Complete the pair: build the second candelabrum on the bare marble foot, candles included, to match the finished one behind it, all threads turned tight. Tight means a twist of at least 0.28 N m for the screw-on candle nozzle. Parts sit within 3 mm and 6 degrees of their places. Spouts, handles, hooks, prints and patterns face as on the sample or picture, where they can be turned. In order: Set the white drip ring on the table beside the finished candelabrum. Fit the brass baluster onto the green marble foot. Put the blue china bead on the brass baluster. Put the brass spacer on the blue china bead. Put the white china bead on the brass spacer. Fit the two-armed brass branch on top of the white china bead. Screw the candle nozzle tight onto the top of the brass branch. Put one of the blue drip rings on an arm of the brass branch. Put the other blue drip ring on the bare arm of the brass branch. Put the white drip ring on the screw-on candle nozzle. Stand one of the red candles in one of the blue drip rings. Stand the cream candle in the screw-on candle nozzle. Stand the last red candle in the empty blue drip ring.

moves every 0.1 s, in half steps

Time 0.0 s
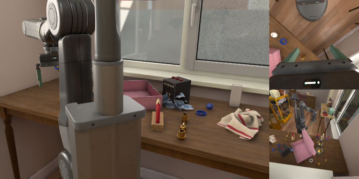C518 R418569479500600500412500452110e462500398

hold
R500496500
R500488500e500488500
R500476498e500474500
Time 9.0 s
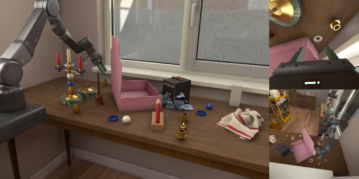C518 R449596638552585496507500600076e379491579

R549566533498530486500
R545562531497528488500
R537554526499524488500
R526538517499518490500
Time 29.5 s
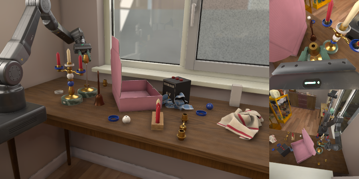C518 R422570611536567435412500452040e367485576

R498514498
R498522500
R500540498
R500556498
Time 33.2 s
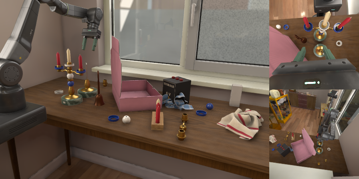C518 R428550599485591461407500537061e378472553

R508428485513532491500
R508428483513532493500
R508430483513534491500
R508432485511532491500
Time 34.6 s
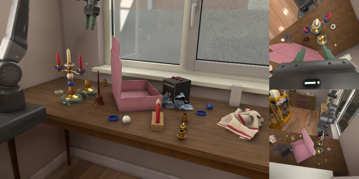C518 R432518592484598487438500578061e373463537

hold
hold
hold
B500498500
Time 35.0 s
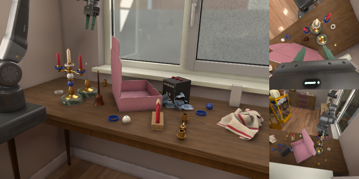C518 R432518593484598487437500578061e373463537

B500493500
B500486500
R500500496 B500478500
B500470500
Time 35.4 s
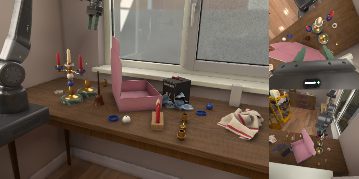C518 R438518590485598487437500578061e378463534

B501464501
B501458501
B501452501
B500447500
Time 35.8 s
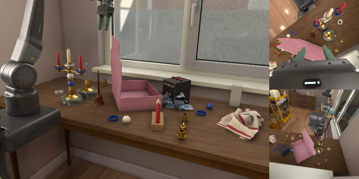C518 R456518582485598487437500578061e395463527

B500442500
B501438501
B501436501
B501433501
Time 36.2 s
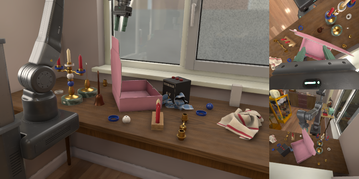C518 R482518571485598487437500578061e420463516

B501431501
B501430501
B501431500
B501432500
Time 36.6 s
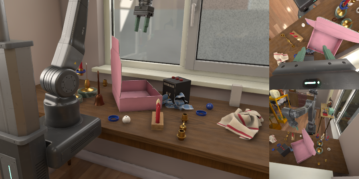C518 R511518559485598487437500578061e449463504

B501433501
B501435501
B500438501
B500442501
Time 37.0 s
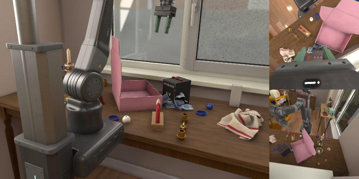C518 R537518548484598487437500577061e475463493

B501447501
B501452500
B501458500
B500465500
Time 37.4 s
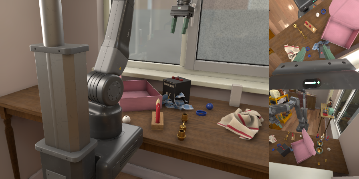C518 R556518540484598487437500577061e496463484

B500471500
B500478501
B500485501
B500493500
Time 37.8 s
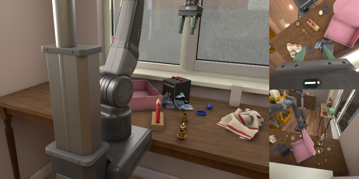C518 R563518537484598487437500577061e505463480

hold
hold
hold
hold
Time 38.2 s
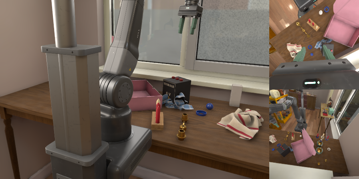C518 R563518537485598487437500577061e505463480

R504510500500504502500
R510524503500510502500
R523546509498518504500
R533566514495526506500
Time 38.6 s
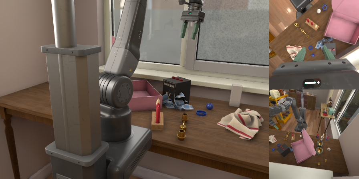C518 R566524538482598488443500582061e508465483

R540580518495530508500
R544586519497532508500
R544590517497534510500
R542590519497536510500
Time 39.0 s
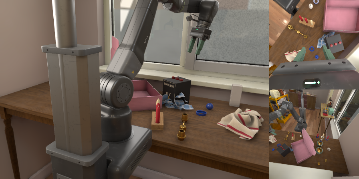C518 R577546543471595490468500595061e520473491

R544588519497536508500
R544588519499534508500
R544590519499534510500
R544588521499534510500
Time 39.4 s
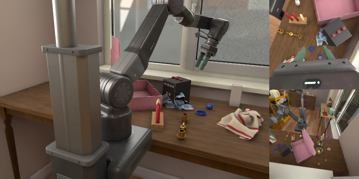C518 R588566548462592498495501600061e534484499

R544588521501534508500
R544588519501534508500
R544588519503534508500
R544588521503534508500
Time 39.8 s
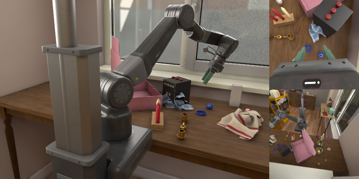C518 R598587553456589509521500598061e547498503

R542588521503534508500
R542588521505534509500
R540580518505532507500
R536570516503530506500
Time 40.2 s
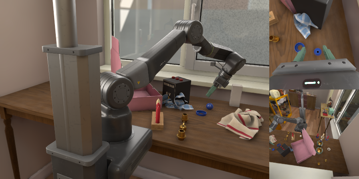C518 R608606557454586523545500589061e558514505

R525550513504522504500
R515530508502512502500
R506512503502506500500
hold
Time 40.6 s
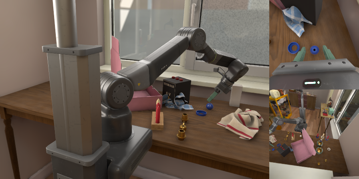C518 R611612559454584528553500585061e562521505

hold
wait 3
R498496500
R496496502
hold
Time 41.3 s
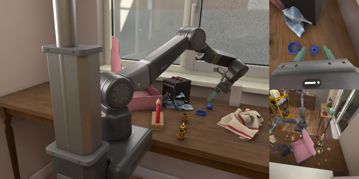C518 R611612559455585528553500585061e562521505

hold
hold
R498506498
R498516498
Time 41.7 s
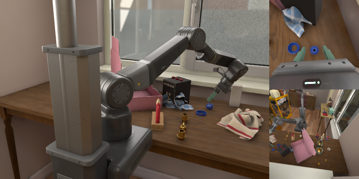C518 R611613559455585528553500585061e562521505

R498530500
R496540500
R496542500
R498532500
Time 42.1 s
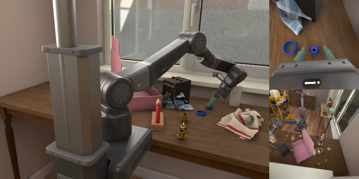C518 R611621559455585528553500585061e564526507

R498522500
R496516500
hold
R498500498
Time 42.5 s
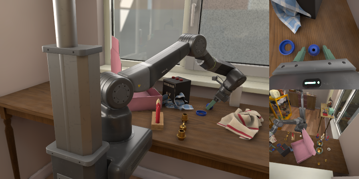C518 R611625559455585528553500585061e564528507

R498498498500500498460
R498500498500500498460
R498498500500500500460
R498498500
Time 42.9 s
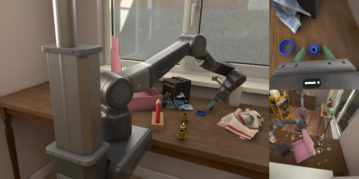C518 R611625559455585528553500585061e564528507

hold
R496498500500500500460
R496498500500500500490
R498498500500500500490
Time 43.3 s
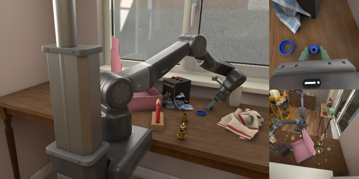C518 R611625559455585528553500585039e564528507

R498498498500500500490
hold
hold
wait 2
R498486500
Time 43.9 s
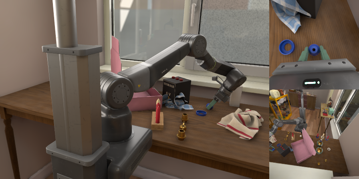C518 R611625559455585528553500585039e564528507

R494470499
R482454500
R466442502
R447428504
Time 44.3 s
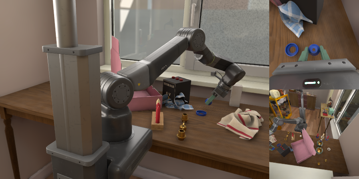C518 R607616560455585528553500585039e561520506

R433418503500498500500
R427416504
R425416506
R425418506
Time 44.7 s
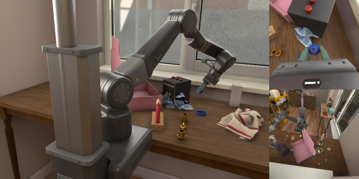C518 R594601561455585528552500585039e549500504

R425418506
R425420506
R423420506
R421422509
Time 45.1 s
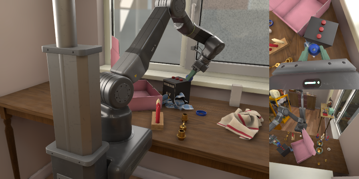C518 R576581562455585528552500585039e535485499

R418424511
R418426511
R416428513
R414430515
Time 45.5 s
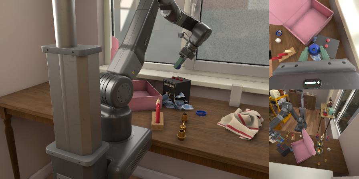C518 R558565565455585528552500585039e520474493

R414434517
R414436517
R411438519
R409440520
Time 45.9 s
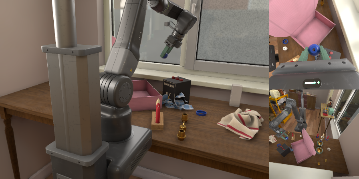C518 R541552568455585528552500585039e507466487

R409442522
R407446524
R407448524
R407448522
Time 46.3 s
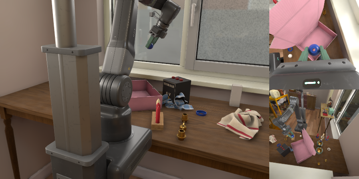C518 R520540574455585528552500585039e496462482

R405448522
R405450522
R405452522
R403456522
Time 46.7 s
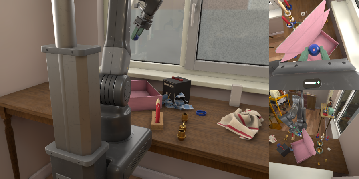C518 R496528580455585528552500585039e488460478

R403458524
R403462524
R401470525
R398488527
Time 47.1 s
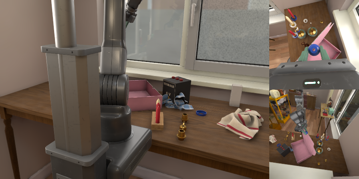C518 R474520585455585528552500585039e483460478

R402508532
R408530534
R414550535
R424562534
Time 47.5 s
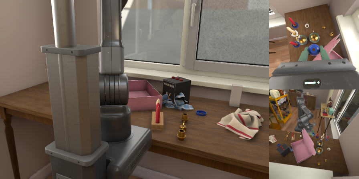C518 R453526593455585527552500585039e477462485

R432572533
R438578532500500500500
R442582532
R448584531
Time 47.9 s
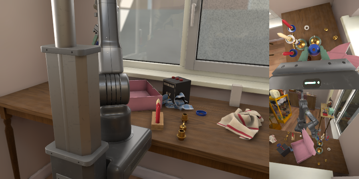C518 R438544601455585527552500585039e470467495

R453586529
R457582528
R463572522
R476552516
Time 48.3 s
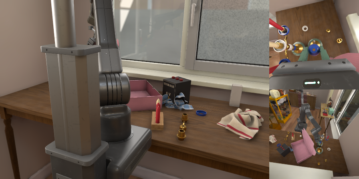C518 R428563608455585527552500585039e464475506

R487530509
R496512502
hold
hold
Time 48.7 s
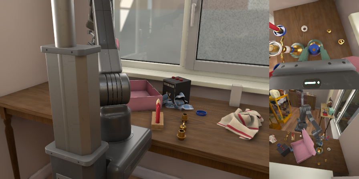C518 R426567609455585527552500585039e463477509

hold
hold
R502496496
R505496494
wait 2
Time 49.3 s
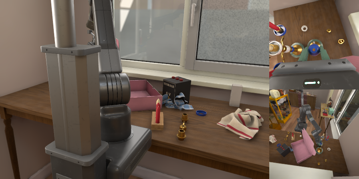C518 R427567609455585527552500585039e463476509

hold
R494498501
R485498506500502500500
R479500512
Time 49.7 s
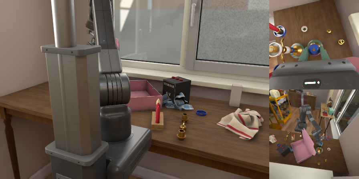C518 R425567610455585528553500585039e462477509

R476502514
R479504512
R483504506
R492504503
